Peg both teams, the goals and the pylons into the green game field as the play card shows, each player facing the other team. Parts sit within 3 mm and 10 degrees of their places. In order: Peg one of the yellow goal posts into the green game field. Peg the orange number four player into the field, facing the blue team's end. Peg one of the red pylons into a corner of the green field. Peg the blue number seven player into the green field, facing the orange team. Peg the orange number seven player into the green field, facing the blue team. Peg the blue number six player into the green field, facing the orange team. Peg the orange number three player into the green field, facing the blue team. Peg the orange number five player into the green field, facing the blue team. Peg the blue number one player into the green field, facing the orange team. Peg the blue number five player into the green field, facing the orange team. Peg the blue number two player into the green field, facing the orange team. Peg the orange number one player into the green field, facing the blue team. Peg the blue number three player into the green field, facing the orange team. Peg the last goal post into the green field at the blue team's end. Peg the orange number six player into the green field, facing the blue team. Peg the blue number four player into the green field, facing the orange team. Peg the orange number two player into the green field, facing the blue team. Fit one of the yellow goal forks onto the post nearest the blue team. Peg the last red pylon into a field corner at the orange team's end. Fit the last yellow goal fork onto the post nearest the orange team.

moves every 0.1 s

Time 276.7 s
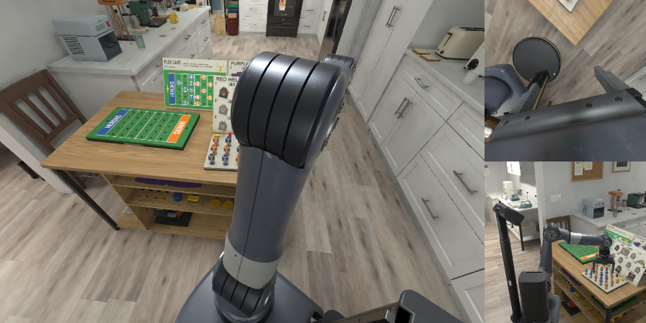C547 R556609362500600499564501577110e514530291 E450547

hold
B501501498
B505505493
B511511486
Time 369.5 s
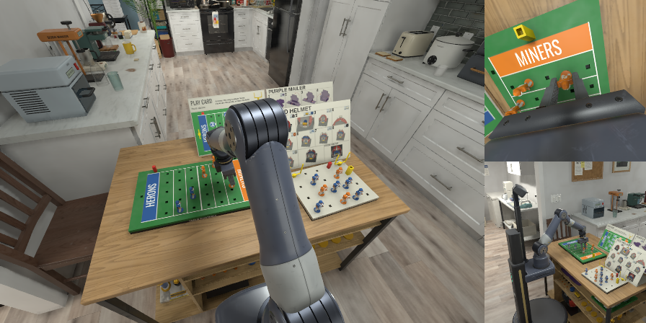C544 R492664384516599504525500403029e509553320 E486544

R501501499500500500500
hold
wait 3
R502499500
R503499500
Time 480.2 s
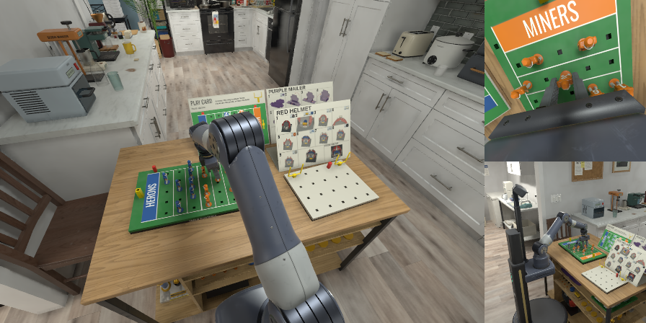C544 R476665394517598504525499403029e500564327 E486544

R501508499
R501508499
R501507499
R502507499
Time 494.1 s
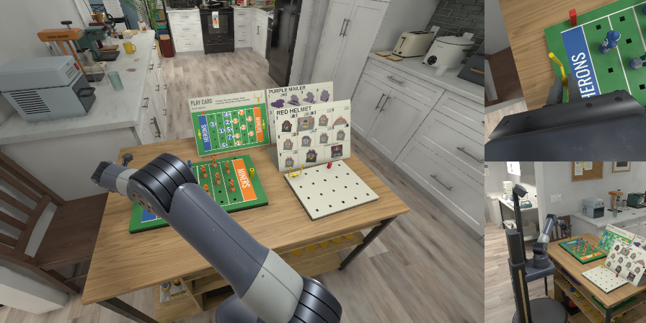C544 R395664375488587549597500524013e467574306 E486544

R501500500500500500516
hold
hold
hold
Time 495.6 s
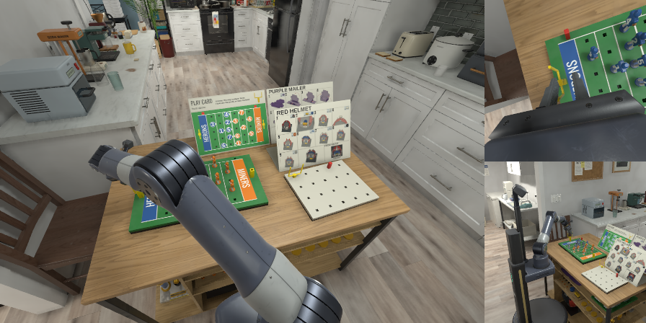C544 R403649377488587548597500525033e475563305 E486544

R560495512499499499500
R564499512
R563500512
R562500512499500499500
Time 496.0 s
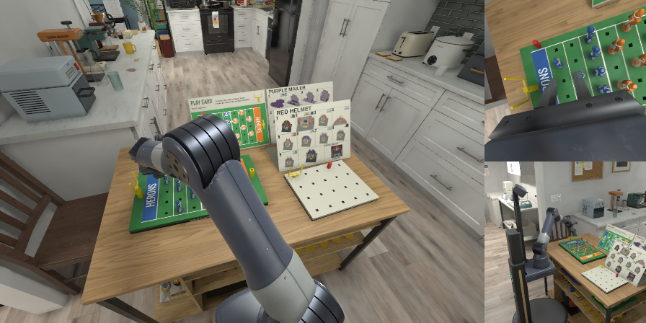C544 R429648383488587547597500526034e489552305 E486544

R562500512498499499500
R564499513
R564499513499500500500
R563499512498500499500
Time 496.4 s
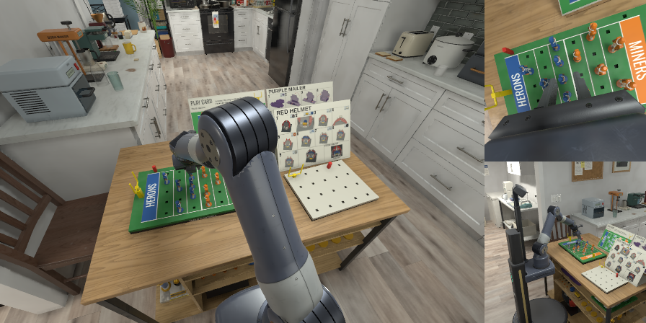C544 R452648388487588545596500527034e503545306 E486544

R564500512
R563500512499499499500
R564499513499499499500
R562500512498500499500
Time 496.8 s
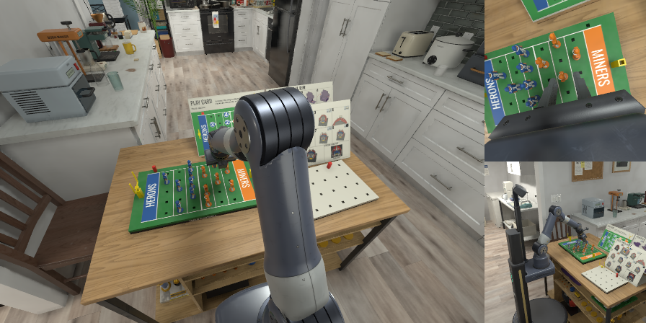C544 R483648394488590543596500528034e515542307 E486544

R563500513498500499500
R564500512498499499500
R563499512
R563499512499499499500
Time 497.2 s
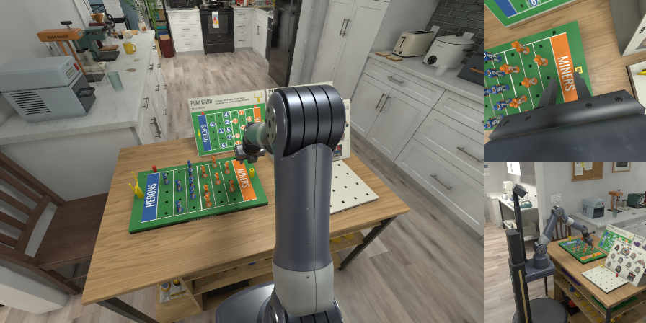C544 R510648400488591540596500529034e526542310 E486544

R562500512
R563500513499500499500
R564499513498500499500
R563500512498499499500
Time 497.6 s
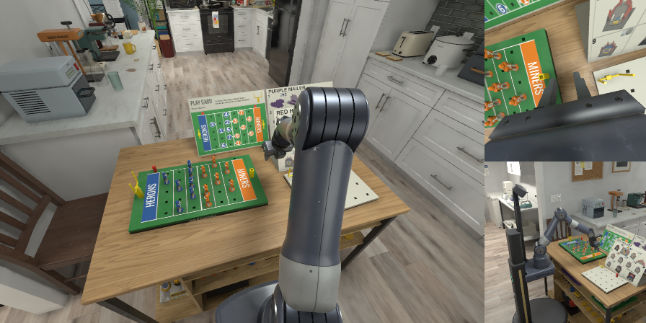C544 R536649405488592538596500530034e537544314 E486544

R563500512499499499500
R563499512499499499500
R563499512499500499500
R562500512499500499500
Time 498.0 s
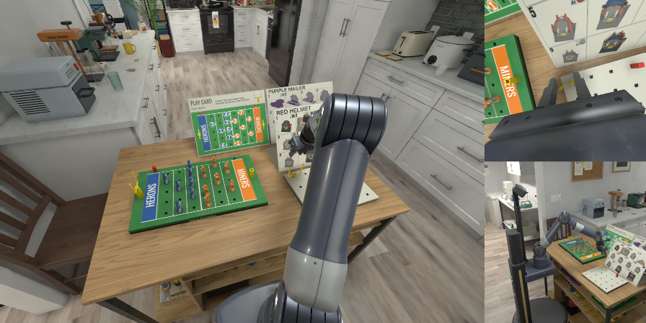C544 R563649411488593536595500531034e549550320 E486544

R562500512499500499500
R562502512499500499500
R561505512499499499500
R559512512499499499500
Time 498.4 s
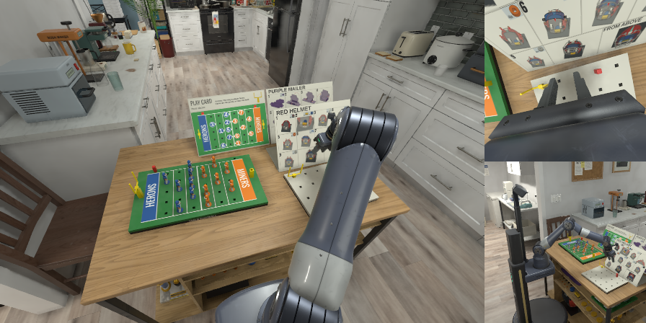C544 R590650417488593534595500532034e563561326 E486544

R553518510499500499500
R540525508
R524526505
R511520502500500499500
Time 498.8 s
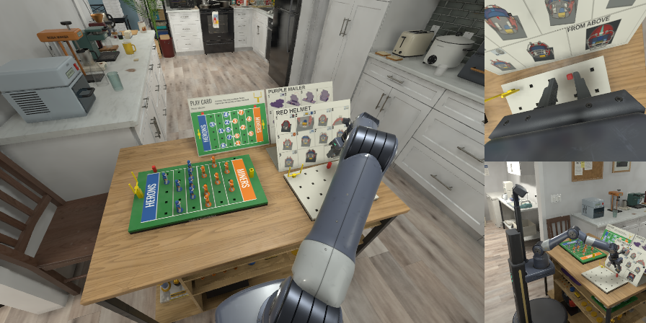C544 R608660420488594533595501532034e573576332 E486544

R503512500
R500506499
hold
hold
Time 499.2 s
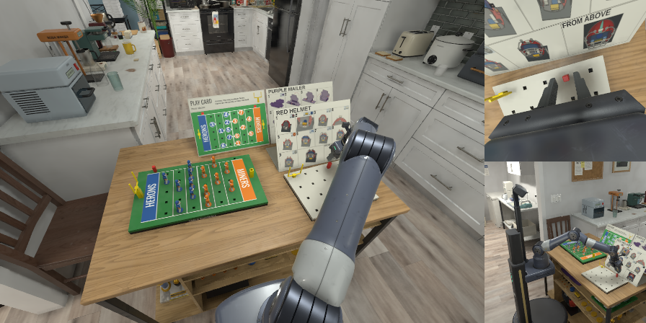C544 R609664420489594532595500532034e574578333 E486544

hold
hold
hold
R498499499
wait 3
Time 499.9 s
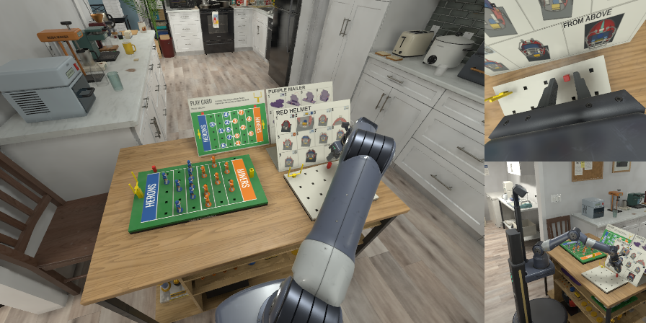C544 R608664420489594532595500532034e574578333 E486544

R500506499
R500514499
R500522500
R499524500
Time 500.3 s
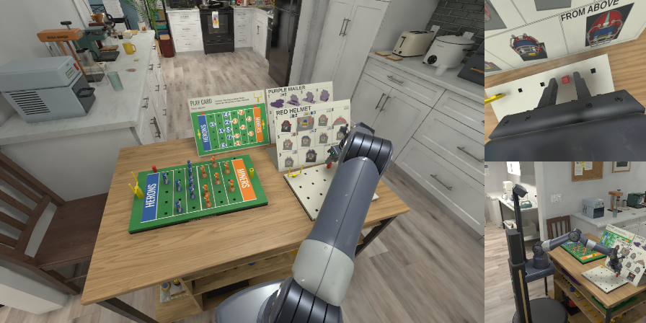C544 R608671420489594532595500532034e575581334 E486544

R499520500
R499512499
R500505499
hold
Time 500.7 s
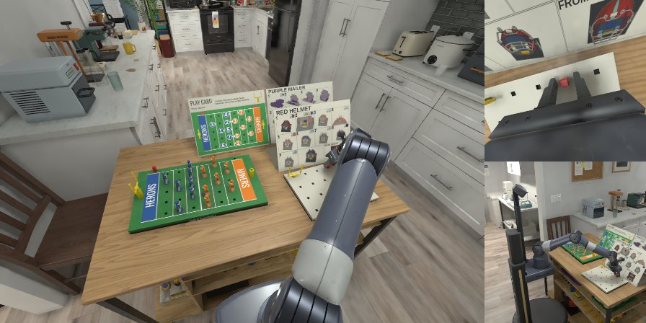C544 R608676420489594532595500532034e575584335 E486544

hold
R500498499500500500466
hold
hold
